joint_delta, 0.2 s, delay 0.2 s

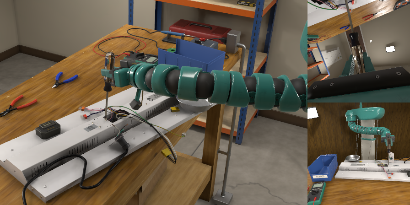R joints -74 29 1 2 -66 -16 73, 560 584 228, 87 43 -24, -43 90 5, 25. Torso joints 702. Camera -632 849 808, 82 -29 -49, -31 -95 3

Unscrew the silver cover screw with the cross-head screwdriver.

R510487504521587508389475
